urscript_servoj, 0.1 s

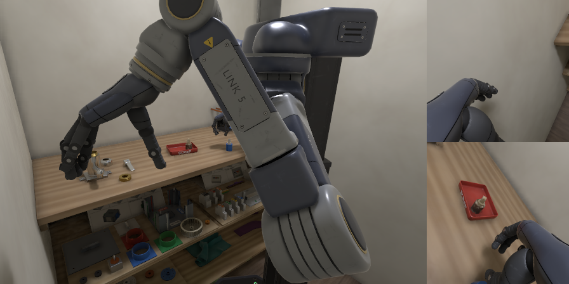R joints -5 -43 95 109 71 -80 -44, 64 -524 101, 0 -1 -100, 86 -51 1, 34, tips 15 22 124, 24 71 125, 6 72 125, -10 40 66, -21 39 60. L joints -101 -67 141 125 74 -112 23, 360 336 326, 0 0 -100, -100 0 0, 96, tips 15 12 123, 21 -106 124, 4 -106 125, -13 -107 122, -28 -104 102. Torso joints 655. Base. Camera 263 684 480, -12 -94 -33, -99 12 1
servoj([-0.0816, -0.7506, 1.6656, 1.8985, 1.2406, -1.3931, -0.7646]) # right
rq_move(163) # right
set_thumb([0.015, 0.022, 0.124]) # right
set_index([0.024, 0.071, 0.125]) # right
set_middle([0.006, 0.072, 0.125]) # right
set_ring([-0.010, 0.040, 0.066]) # right
set_little([-0.021, 0.039, 0.060]) # right
servoj([-1.7641, -1.1607, 2.4552, 2.1738, 1.2870, -1.9508, 0.4001]) # left
rq_move(0) # left
set_thumb([0.015, 0.012, 0.123]) # left
set_index([0.021, -0.106, 0.124]) # left
set_middle([0.004, -0.106, 0.125]) # left
set_ring([-0.013, -0.107, 0.122]) # left
set_little([-0.028, -0.104, 0.102]) # left
set_torso([0.655])
set_base([0.000, 0.000, 0.0000])

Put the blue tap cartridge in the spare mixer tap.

servoj([0.0550, -0.6519, 1.5869, 2.0181, 1.0003, -1.3464, -0.4772]) # right
set_base([0.000, 0.000, -0.0004])
